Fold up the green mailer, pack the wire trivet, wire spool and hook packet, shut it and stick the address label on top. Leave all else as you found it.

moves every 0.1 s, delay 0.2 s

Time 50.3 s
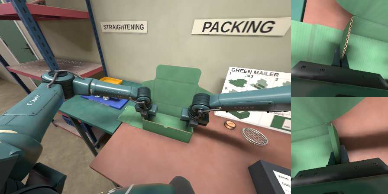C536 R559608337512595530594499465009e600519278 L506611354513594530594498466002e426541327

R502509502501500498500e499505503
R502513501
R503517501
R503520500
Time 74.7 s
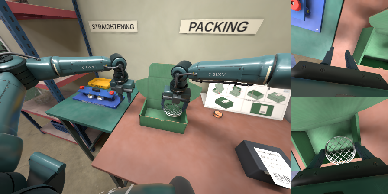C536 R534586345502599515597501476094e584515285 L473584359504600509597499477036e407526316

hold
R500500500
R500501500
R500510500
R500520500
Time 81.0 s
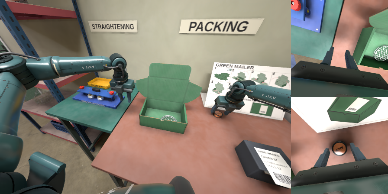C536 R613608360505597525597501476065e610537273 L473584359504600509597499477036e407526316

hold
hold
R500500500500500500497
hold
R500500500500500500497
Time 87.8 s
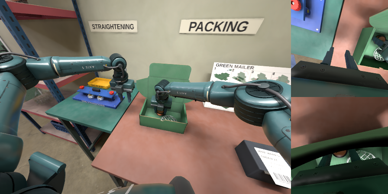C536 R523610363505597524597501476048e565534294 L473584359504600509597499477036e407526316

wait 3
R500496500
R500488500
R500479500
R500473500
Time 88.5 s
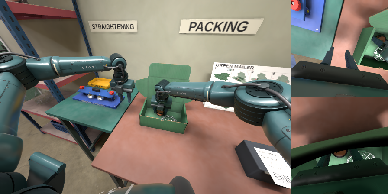C536 R523610363505597524597501476056e565534294 L473584359504600509597499477036e407526316

R500468500
R500463500
R500464500
R501471500
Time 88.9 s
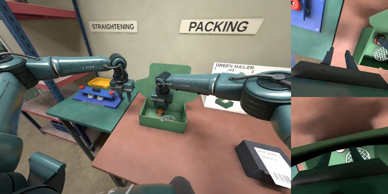C536 R523598363505597524597501476056e566528293 L473584359504600509597499477036e407526316

R501481501
R500491501
hold
hold
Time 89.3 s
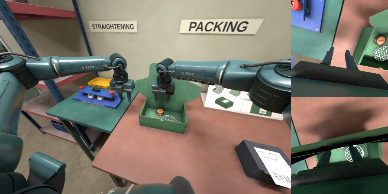C536 R523586363505597524597501476056e567522292 L473584359504600509597499477036e407526316

hold
hold
hold
R500501500
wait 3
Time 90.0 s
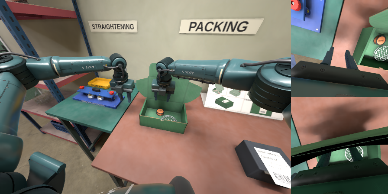C536 R523585363505597524597501476056e566522292 L473584359504600509597499477036e407526316

R511500490499502500504e513491495
R524500479499504501500
R538499470499506501500
R546500463498507501500
R550500459497508501500
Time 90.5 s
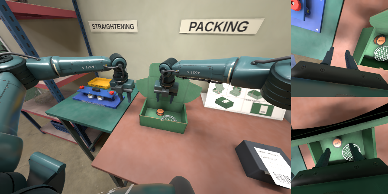C536 R528585359505597523596501473060e573519290 L473584359504600509597499477036e407526316

R551500459498508501500
R551500459498508501500e546489465
R551500459497508501500e542491462
R550499459497508501500e541496459
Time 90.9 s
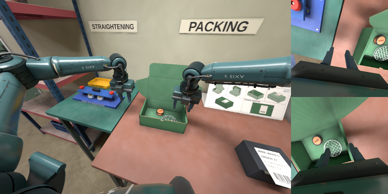C536 R548585342506598521593502463060e595513278 L473584359504600509597499477036e407526316

R550500459498508500500e539500456
R551500459498508500500e537503452
R551500459498508501500e534507449
R551499459498508501500e532515446
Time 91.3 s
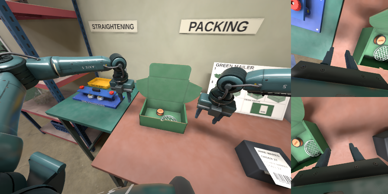C536 R570585325506598518588503452060e613511260 L473584359504600509597499477036e407526316

R551500459497508501500e529525446
R551500459497508500500e524528444
R551500460498508500500e518533445
R551500460498508500500
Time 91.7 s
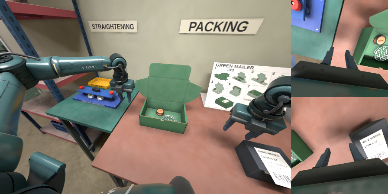C536 R589585309506599515582503444060e627517237 L473584359504600509597498477036e407526316

R552500459497508501500
R552499459497508501500
R552500459498508500500
R552500459498508500500
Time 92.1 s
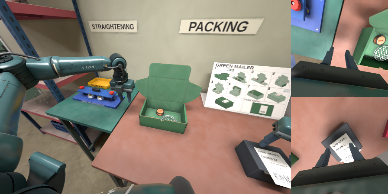C536 R611585292507599512575503434060e633532212 L473584359504600509597499477036e407526316

R552501459498508500500
R550507460498507500500
R546515463497507500500e490522477
R540525468498506500500e491518483
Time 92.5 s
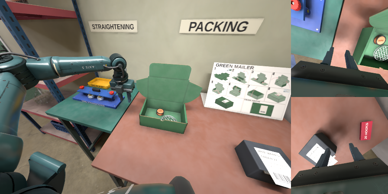C536 R635585272507599509566502425060e630545194 L473584359504600509597499477036e407526316

R533532474499505501500e492513486
R524531480499504500500e494508490
R517524486499503500500e496506494
R509513493
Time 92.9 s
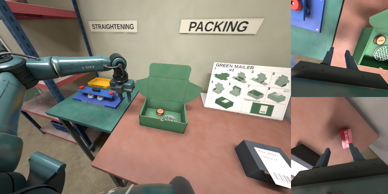C536 R653595258506600506559502419060e626553185 L473584359504600509597499477036e407526316

R503504498
hold
hold
hold
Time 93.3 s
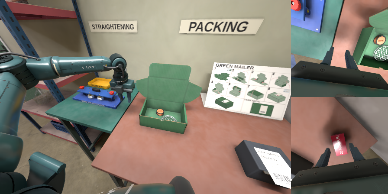C536 R657602255506600505557501418060e625555183 L473584359504600509597499477036e407526316

hold
hold
R500499500
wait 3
R500505500
R500510500
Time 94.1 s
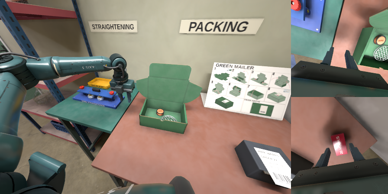C536 R657602255506600505557501418060e625554183 L473584359504600509597499477036e407526316

R501515500
R501517500e501495500
R500516500e501495500
R500512500
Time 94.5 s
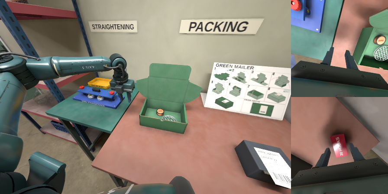C536 R657605255506600505557501418060e625554183 L473584359504600509597499477036e407526316

R500506500
hold
hold
R500500500500500499497
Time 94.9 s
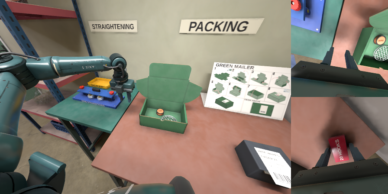C536 R657610255506600505557501418060e625553183 L473584359504600509597499477036e407526316

R500500500500500499496
R500500499500500500500
R500500500500500500497
R500500500
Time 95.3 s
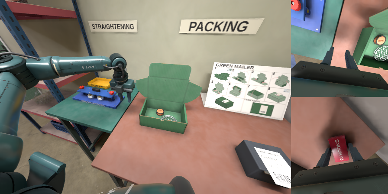C536 R657610255506600505557501418056e625553183 L473584359504600509597499477036e407526316

R500500500500500500497
hold
R500500500500500500497
hold
